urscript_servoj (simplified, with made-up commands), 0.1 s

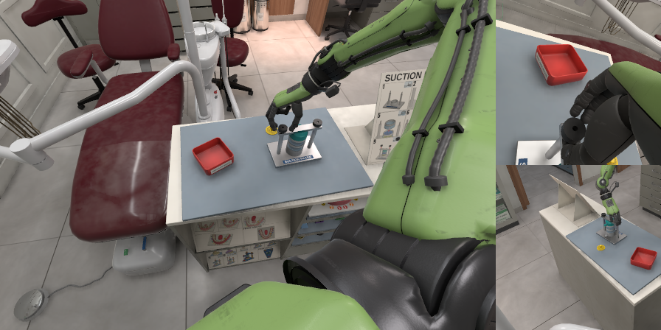R joints -46 124 88 39 93, 476 -385 152, -13 8 -99, 69 72 -4, 35, tips 15 22 124, 23 72 126, 6 72 125, -10 40 66. Torso joints 681. Base. Camera 112 -38 626, 50 -30 -81, -52 -86 0
servoj([-0.8068, 2.1665, 1.5291, 0.6835, 1.6209])
rq_move(162)
set_thumb([0.015, 0.022, 0.124])
set_index([0.023, 0.072, 0.126])
set_middle([0.006, 0.072, 0.125])
set_ring([-0.010, 0.040, 0.066])
set_torso([0.681])
set_base([0.000, 0.000, 0.0000])

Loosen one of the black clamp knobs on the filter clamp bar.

servoj([-0.7965, 2.1466, 1.5421, 0.6475, 1.7163])
set_middle([0.006, 0.071, 0.125])
